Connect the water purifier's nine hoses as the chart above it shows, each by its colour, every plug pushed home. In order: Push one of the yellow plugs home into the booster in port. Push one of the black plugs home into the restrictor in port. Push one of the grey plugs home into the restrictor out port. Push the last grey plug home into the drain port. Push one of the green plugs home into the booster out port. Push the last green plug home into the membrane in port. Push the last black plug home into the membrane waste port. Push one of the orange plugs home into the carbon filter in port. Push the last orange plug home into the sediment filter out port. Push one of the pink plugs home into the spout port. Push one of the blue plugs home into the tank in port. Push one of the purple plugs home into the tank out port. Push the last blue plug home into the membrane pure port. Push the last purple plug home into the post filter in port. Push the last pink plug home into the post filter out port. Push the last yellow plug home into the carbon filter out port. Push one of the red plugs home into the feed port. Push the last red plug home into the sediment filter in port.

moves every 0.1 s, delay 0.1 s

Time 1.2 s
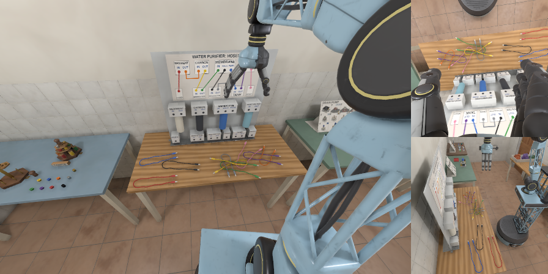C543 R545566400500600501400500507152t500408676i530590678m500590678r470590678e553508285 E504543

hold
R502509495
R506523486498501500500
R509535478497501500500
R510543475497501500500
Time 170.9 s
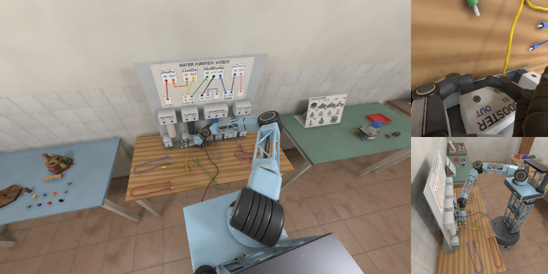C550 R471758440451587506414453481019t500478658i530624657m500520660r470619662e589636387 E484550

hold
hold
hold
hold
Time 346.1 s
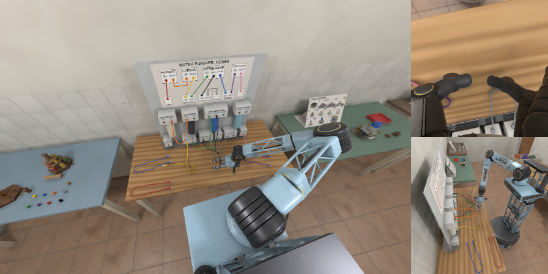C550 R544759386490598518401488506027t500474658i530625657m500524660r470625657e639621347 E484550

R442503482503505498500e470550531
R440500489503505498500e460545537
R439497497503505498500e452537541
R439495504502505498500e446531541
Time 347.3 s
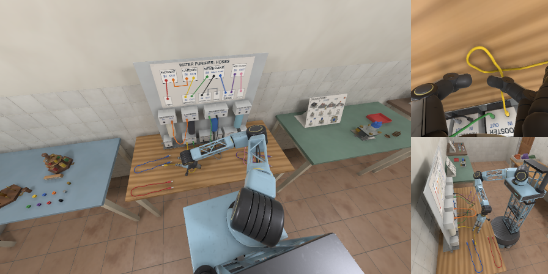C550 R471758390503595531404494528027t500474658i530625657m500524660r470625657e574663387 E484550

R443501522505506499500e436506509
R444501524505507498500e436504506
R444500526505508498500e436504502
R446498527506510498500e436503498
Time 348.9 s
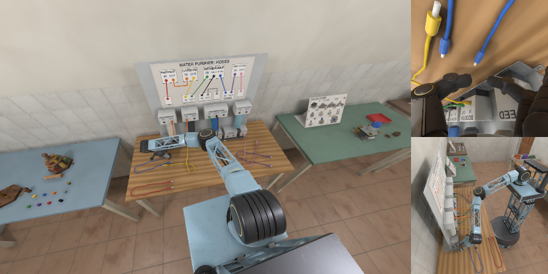C550 R415758423534586538434493575027t500474658i530625657m500524660r470625657e502669385 E484550

hold
R493510499
R486519497501499500500
R486521495
R492517496
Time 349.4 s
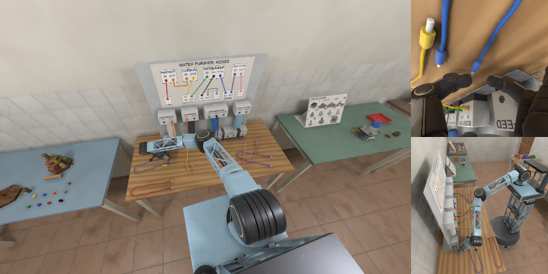C550 R411764422534586538433493574027t500474658i530625657m500524660r470625657e499670384 E484550

R497515498
R500514499e495497499
R500508499e497494501
R500505499
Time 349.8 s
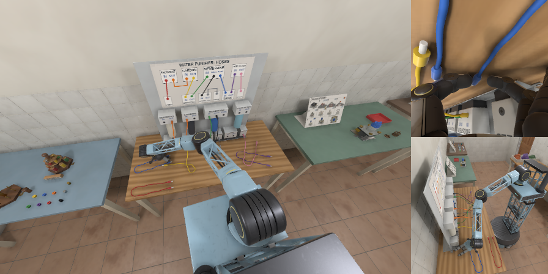C550 R410769422534586539433493574026t500475657i530626656m500524660r470625657e494671382 E484550

Ri500499501
Rt500499502
Rm500498500
Rt500503501m500495500
hold
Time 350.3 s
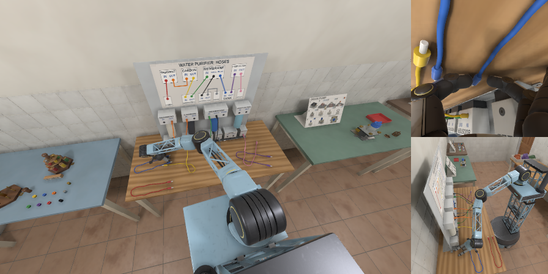C550 R410769422533586539433493574025t500475657i530626656m500524660r470625657e494670382 E484550

Rm500495500
Rt500503501m500495500
Rm500495500
Rt500503501m500495500
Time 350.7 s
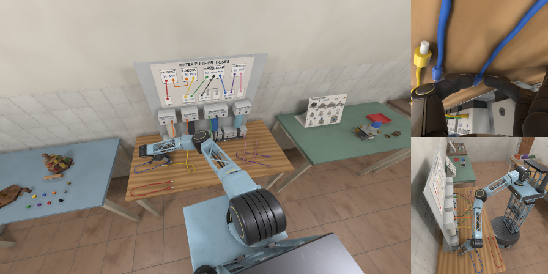C550 R410769421533586539433493574016t500477657i530626656m500517660r470625657e494670382 E484550

Rt500503501m500495500
Rt500500501m500499500
Rt500504498i500496504m500491494r500498501
Rt500511495i500493506m500481488r500495504
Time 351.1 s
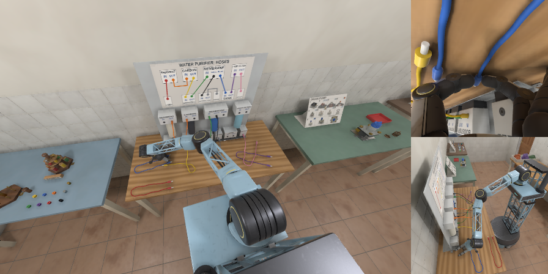C550 R410769421533586539433493574012t500479657i530626656m500514660r470625657e494670382 E484550

Rt500516492m500475483r500492506
Ri500492507m500478486r500492506
Rt500518491m500476485r500492506
Rr500492505
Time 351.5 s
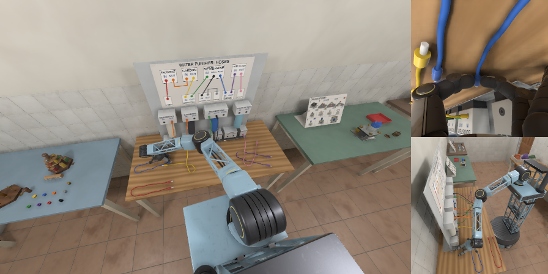C550 R410769421533586539433492574008t500480657i530624658m500511658r470616664e494670382 E484550

Rt500518490i500492506m500475484r500492505
Ri500491507r500492505
R500503500i500492506m500474483r500492505
R499495499r500492504
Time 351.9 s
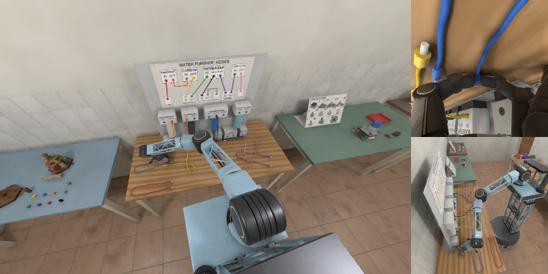C550 R409769421532586539433491574007t500480657i530622659m500511659r470607670e495670382 E484550

R498484498t500518489i500492506r500492504
R497476497i500492506r500493504e499488504
R495473497499500499500t500515491i500492505m500478486r500495503e498489503
R493474496t500512493i500492505m500483490r500494503e496489502
